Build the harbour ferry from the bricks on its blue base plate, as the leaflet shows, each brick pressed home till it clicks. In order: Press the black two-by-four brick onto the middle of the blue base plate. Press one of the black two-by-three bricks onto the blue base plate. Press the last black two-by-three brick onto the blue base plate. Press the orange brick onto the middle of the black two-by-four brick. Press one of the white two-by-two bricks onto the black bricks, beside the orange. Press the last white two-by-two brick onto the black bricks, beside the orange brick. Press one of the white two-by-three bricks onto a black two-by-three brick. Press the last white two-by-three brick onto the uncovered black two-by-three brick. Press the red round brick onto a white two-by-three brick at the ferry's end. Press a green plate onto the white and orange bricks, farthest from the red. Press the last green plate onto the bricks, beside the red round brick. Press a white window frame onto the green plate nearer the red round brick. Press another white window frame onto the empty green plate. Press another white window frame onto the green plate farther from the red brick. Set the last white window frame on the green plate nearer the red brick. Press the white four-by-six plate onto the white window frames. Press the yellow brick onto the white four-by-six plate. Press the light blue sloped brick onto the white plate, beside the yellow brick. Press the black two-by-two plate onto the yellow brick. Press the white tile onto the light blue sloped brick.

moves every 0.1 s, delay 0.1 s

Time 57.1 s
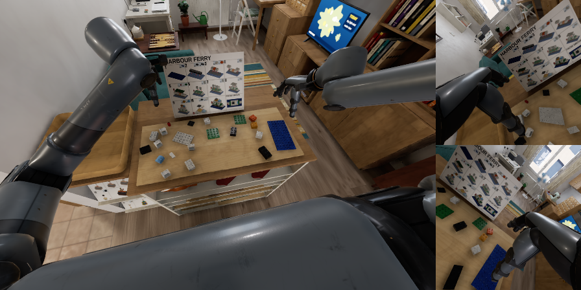C557 R563596361500600500478500598096t517487622i529606624m506607625r482607621e602501269 L442585362500600500522500402096t517513622i529394623m506393625r482393621e397581277 E488558

hold
R500497500 L500497500
R500490500e499490500 L500490500e500491500
R500482500e500482500 L500482500e500482500
R500476499e499476499 L500476499e500477500
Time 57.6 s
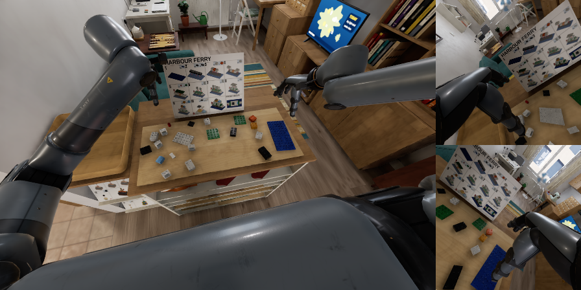C557 R563595361500600500478500598096t517487622i529606624m506607625r482607621e602501268 L442584362500600500522500402096t517513622i529394623m506393625r482393621e397582277 E488558

R500474499e497474498 L500474499e500477501
R500475500e497476499 L500475500e500477501
R500481500e502481501 L500481500e500480499
R500490500e506490503 L499490500e499486497
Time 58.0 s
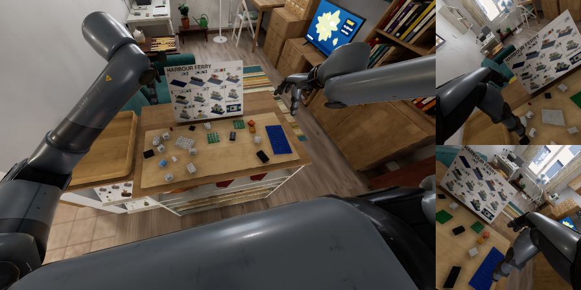C557 R563594361500600500478500598096t517487622i529606624m506607625r482607621e601500268 L442583362500600500522500402096t517513622i529394623m506393625r482393621e397581278 E488558

hold
hold
hold
R499499500 L500499500
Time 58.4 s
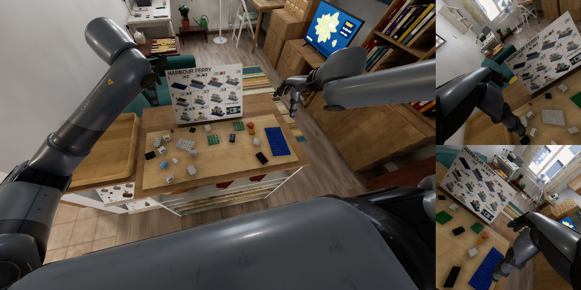C557 R563596361500600500478500598096t517487622i529606623m506607625r482607621e602501269 L442585362500600500522500402096t517513622i529394623m506393625r482393621e396581277 E488558

hold
B499500505
B496500517
B492500534
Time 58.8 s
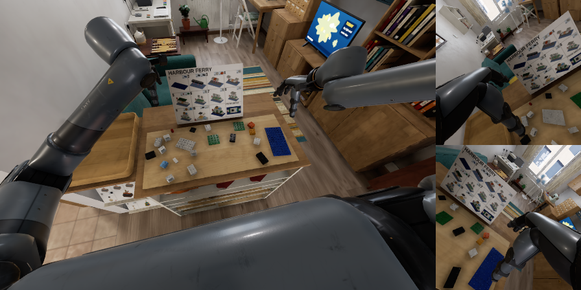C557 R563596361500600500478500598096t517487622i529606623m506607625r482607621e603501268 L442585362500600500522500402096t517513622i529394623m506393625r482393621e397581277 E488558

R498499499 L498499498 B489499551
R496498498 L496499497 B487499563
B485499569
R498499500 B484499569
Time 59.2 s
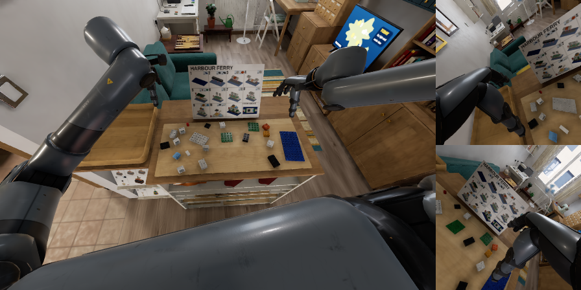C557 R562596361500600500478500598096t517487622i529606623m506607625r482607621e604501267 L441584361500600500522500402096t517513622i529394623m506393625r482393621e398581280 E488558

B484499566
B486499559
R502500499 B489499548
B493500533
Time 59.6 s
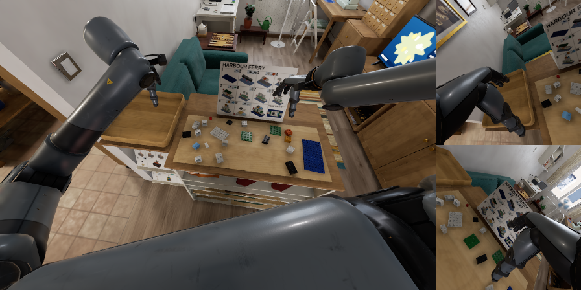C557 R562596362500600500478500598096t517487622i529606623m506607625r482607621e603501268 L441584362500600500522500402096t517513622i529394623m506393625r482393621e397581280 E488558

R501500501 L501501502 B496500516
B499500510
R503501501 L503500502 B500500520
L501500500 B500500537
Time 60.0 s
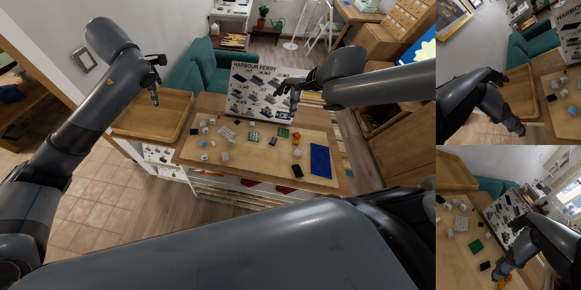C557 R562596361500600500478500598096t517487622i529606623m506607625r482607621e603501268 L442585362500600500522500402096t517513622i529394623m506393625r482393621e397581277 E488558

R498499500 B500500543
B500500535
hold
R502501499 L503499500
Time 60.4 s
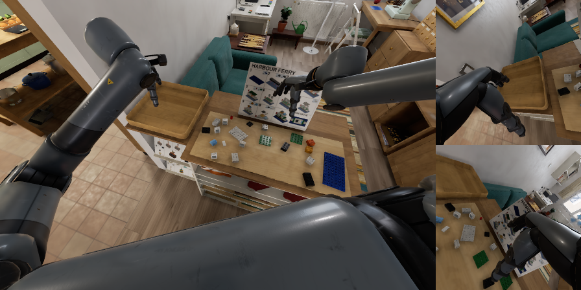C557 R563596361501600500478500598096t517487622i529606623m506607625r482607621e604501268 L442585362500600500522500402096t517513622i529394623m506393625r482393621e398581278 E488558

hold
hold
L500500500
hold
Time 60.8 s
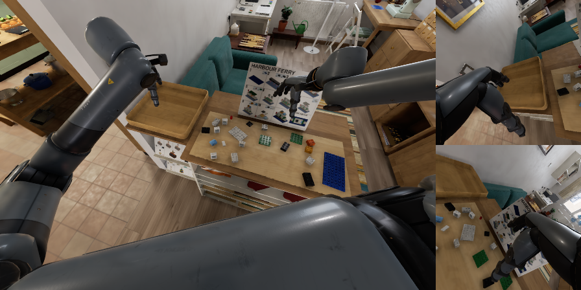C557 R562596361500600500478500598096t517487622i529606623m506607625r482607621e601501269 L442584362500600500522500402096t517513622i529394623m506393625r482393621e395581277 E488558

hold
hold
R502500500
hold
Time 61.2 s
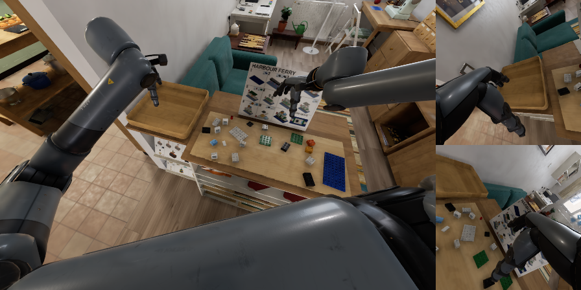C557 R563596361501600500478500598096t517487622i529606623m506607625r482607621e603501269 L442585362500600500522500402096t517513622i529394623m506393625r482393621e397581277 E488558

E497500
E480497
E450493
E416487
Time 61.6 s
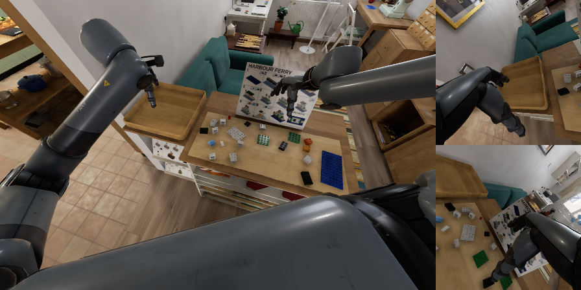C557 R557596364500600500475500597096t517487622i529606623m506607625r482607621e601501273 L437585359500600500526500403096t517513622i529394623m506393625r482393621e395581273 E485557

E388483
E375482
E379483
E401486
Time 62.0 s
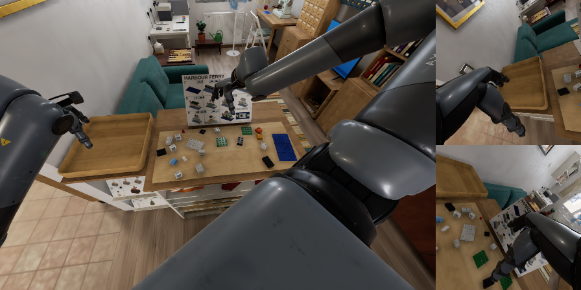C553 R494597376500600500434500575096t517487622i529606623m506607625r482607621e573502313 L388586318500600500566500425096t517513622i529394623m506393625r482393621e389582222 E459553

E435490
hold
hold
hold
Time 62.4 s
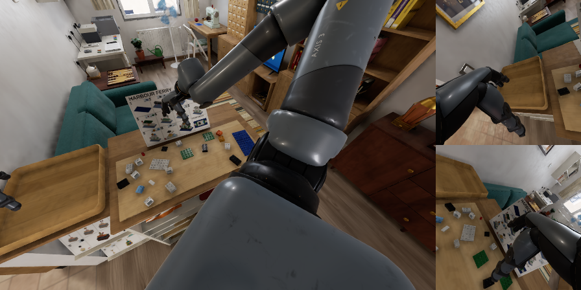C551 R454598368500600500416500554096t517487622i529606623m506607625r482607621e548503331 L368586283500600500584500446096t517513622i529394623m506393625r482393621e396583191 E443551

hold
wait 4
Rr501485501
Rr504457493
Rr505438466
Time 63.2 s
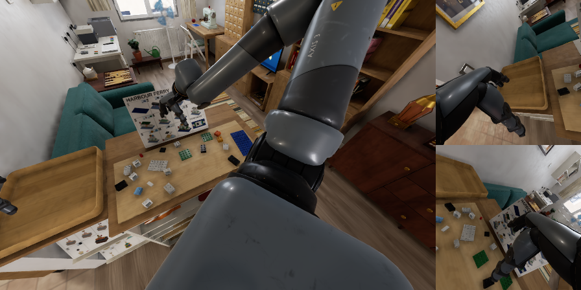C551 R453598368500600500415500553096t517487622i529606623m506607625r482604621e547503331 L368586282500600500585500447096t517513622i529394623m506393625r482393621e397583190 E442551

Rr503450449
Rr501475456
Rr500495478
Rr500499493
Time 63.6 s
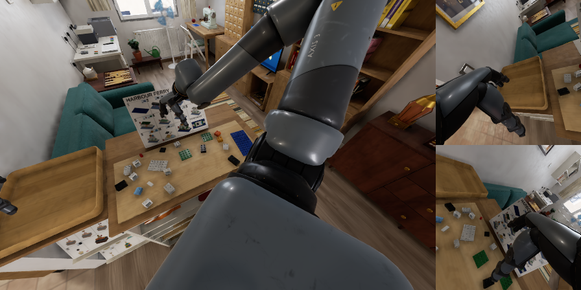C551 R453598368500600500415500553096t517487622i529606623m506607625r487540576e547503331 L368586282500600500585500447096t517513622i529394623m506393625r482393621e397583190 E442551

Rt500501501i500499501m500498500r500501496
R505505499500497500500t500507502i499493501m500493500
R511511499500493500500t500511502i499489501m500488500
R520518499500488500500t500510501i499486501m500488500
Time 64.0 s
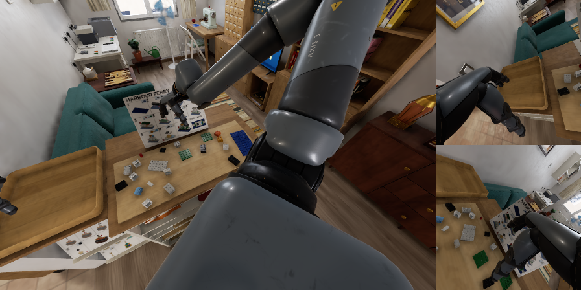C551 R454599368500600500414500552096t517489622i529603624m506605625r487540567e548503331 L368586282500600500585500447096t517513622i529394623m506393625r482393621e397583190 E442551

R528525498500484500500t500511500i499488500m500488500
R534530498500481500500t500510500i499488500m500488500
R537533498499479500500t500511500i499489500m500488500
R538535498499478500500t500513500i500495500m500489500
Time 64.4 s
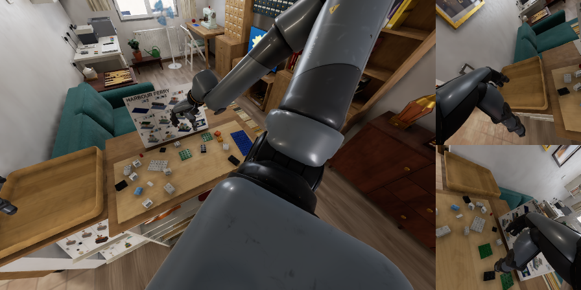C551 R465608367500600501405500532069t517503624i527587625m506589625r487541567e550503331 L368586282500600500585500447096t517513622i529394623m506393625r482393621e397583190 E442551

R538535497500479500500i500495500m500495500
R537535497500479500500t500503500m500496500
R538535497499478500500t500498500i500499500m500499500
R539535498499478500500t500503500i500497500m500496500r500500499
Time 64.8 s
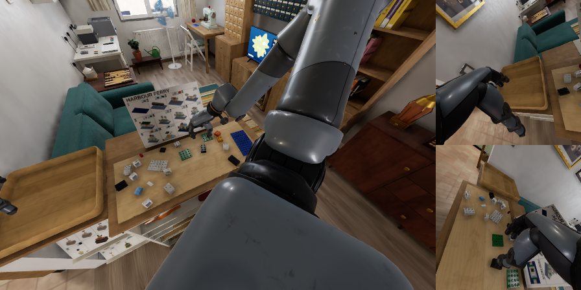C551 R481623366500600501400500500049t517514624i527580625m506580625r487541567e548506334 L368586282500600500585500447096t517513622i529394623m506393625r482393621e397583190 E442551

R538534498500478500500t500500499i500499500m500499500
R537534498500478500500t500503500i500498500m500498500
R537534498500478500500i500500499m500501500
R538534498500479500500t500501500i500501500r500500501
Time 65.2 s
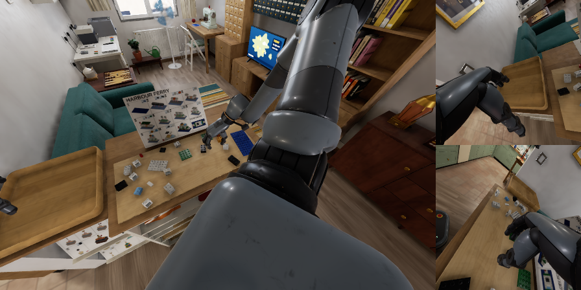C551 R497638365499600501406500467046t517515623i526578625m506577625r487541566e550517340 L368586282500600500585500447096t517513622i529394623m506393625r482393621e397583190 E442551

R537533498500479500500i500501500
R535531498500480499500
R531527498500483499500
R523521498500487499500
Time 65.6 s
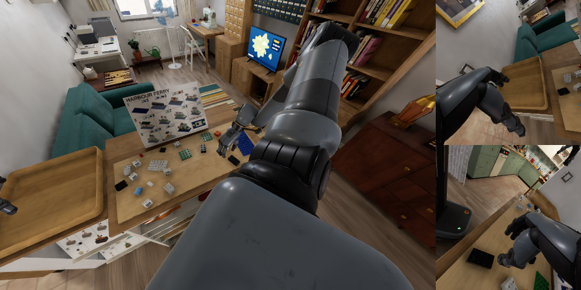C551 R513653364499600500421500439046t517516623i526579625m506578625r487541567e558532343 L368586282500600500585500447096t517513622i529394623m506393625r482393621e397583190 E442551

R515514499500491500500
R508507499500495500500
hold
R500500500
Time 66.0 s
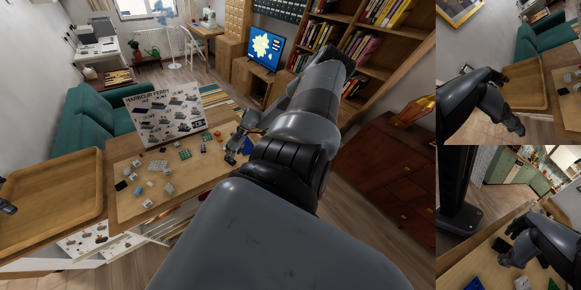C551 R520660364499600500430500428046t517516623i526579625m506578625r487541567e563541343 L368586282500600500585500447096t517513622i529394623m506393625r482393621e397583190 E442551

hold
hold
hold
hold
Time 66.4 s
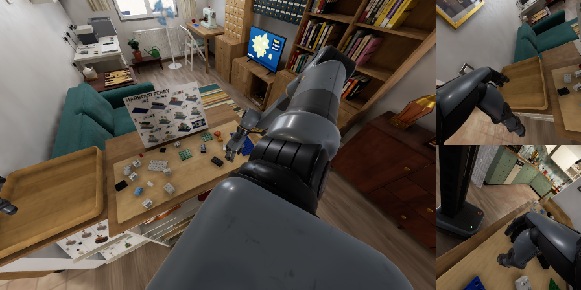C551 R521660364500600500431500428046t517516623i526579625m506578625r487541567e563541343 L368586282500600500585500447096t517513622i529394623m506393625r482393621e397583190 E442551

R500498500 L500498500
R500493500e499493501 L500493500e500493500
R500484500e500485500 L500485500e500484500
R500477500e499477500 L500477499e500478500
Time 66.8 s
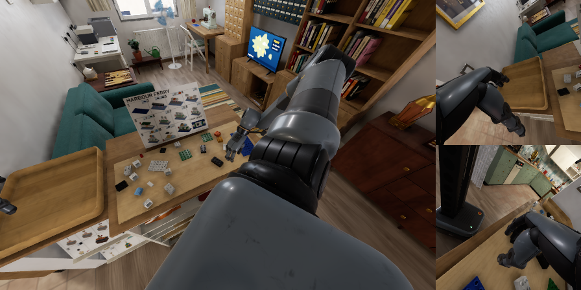C551 R521659364500600500431500428046t517516623i526579625m506578625r487541567e562541343 L368586282500600500585500447096t517513622i529394623m506393625r482393621e397584190 E442551

R501475499e498474500 L500474499e499477501
R500476499e498475500 L500475499e499478501
R499480499e500480500 L500480500e500480500
R499486500e503488500 L500487500e502483498
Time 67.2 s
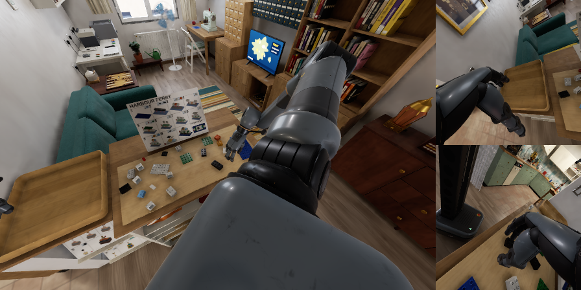C551 R521658364500600500430500428046t517516623i526579625m506578625r487541567e562540343 L368585282500600500585500447096t517513622i529394623m506393625r482393621e396583191 E442551

L500495500
hold
R501500500
hold
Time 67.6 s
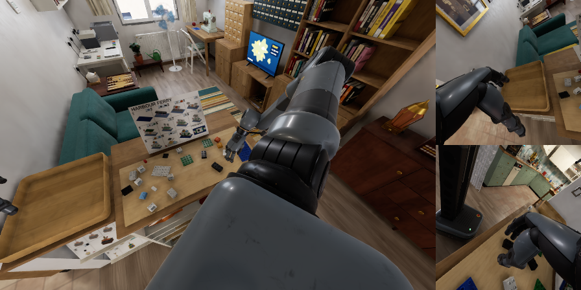C551 R520660364500600500431500428046t517516623i526579625m506578625r487541567e562541343 L368587282500600500585500447096t517513622i529394623m506393625r482393621e397583190 E442551

hold
R496503498500512500500
R493508497500524500500
R493510496500529500500
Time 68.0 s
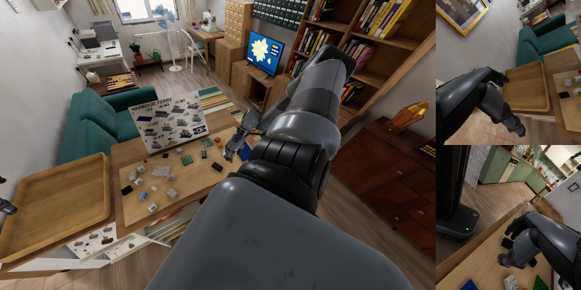C551 R519661363500600500423500437046t517516623i526579625m506578625r487541567e563540343 L368587282500600500585500447096t517513622i529394623m506393625r482393621e397583190 E442551

R492509496500530500500
R492509495500530500500
R492510496500530500500
R493510496501529500500
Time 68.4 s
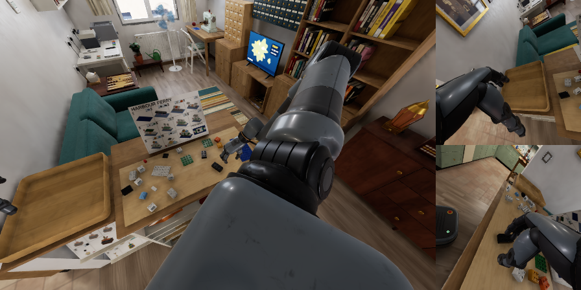C551 R516665362499600499403499475046t517516623i526579625m506578625r487541567e563538342 L368587282500600500585500447096t517513622i529394623m506393625r482393621e397583190 E442551

R494510496501527499500e511504493
R496508496500521499500
R498505498500514499500
R498503499501510500500e523514484
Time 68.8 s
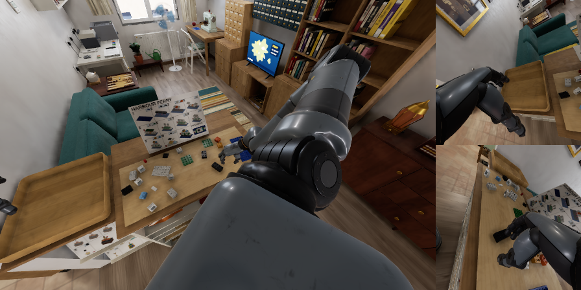C551 R514668360500600500401500510046t517516623i526579625m506578625r487541567e567539339 L368587282500600500585500447096t517513622i529394623m506393625r482393621e397583190 E442551

R497503497500509500500e511508493
R497502497499509500500
R497502499500509500500
R498504500500511499500
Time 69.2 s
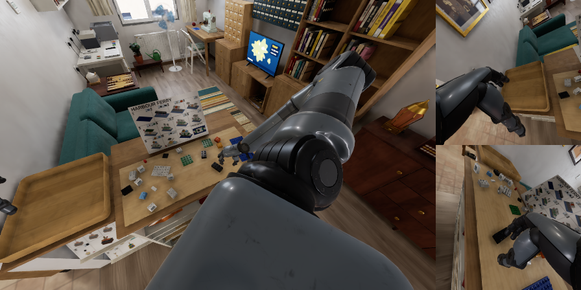C551 R512670359499600500403499524046t517516623i526579625m506578625r487541567e570542337 L368586282500600500585500447096t517513622i529394623m506393625r482393621e396583190 E442551

R496506499500517499500
R495507497500523499500
R495508496500526499500
R495508495499527500500e497512504
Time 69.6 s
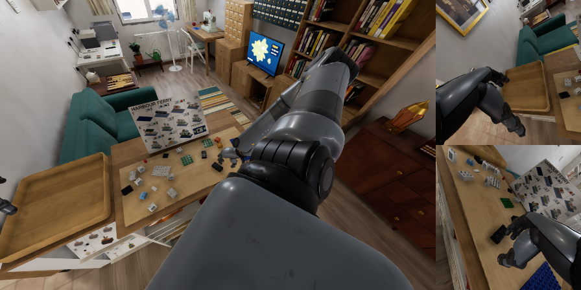C551 R510672359500600500413500549046t517516623i526579625m506578625r487541567e564541342 L368587282500600500585500447096t517513622i529394623m506393625r482393621e397583190 E442551

R496506496499518500500e496509504
Re498502502
R500500500
hold
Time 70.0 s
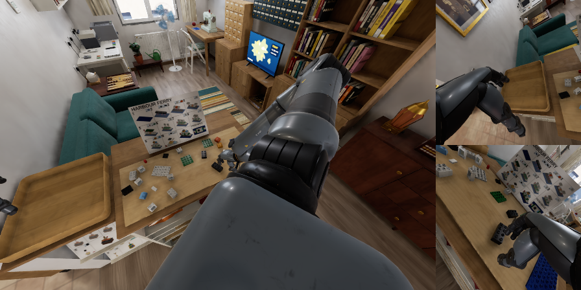C551 R509675358500600500425500566046t517516623i526579625m506578625r487541567e563545343 L368587282500600500585500447096t517513622i529394623m506393625r482393621e397583190 E442551

R500499500500500500500
hold
R500500500
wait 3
R500499500
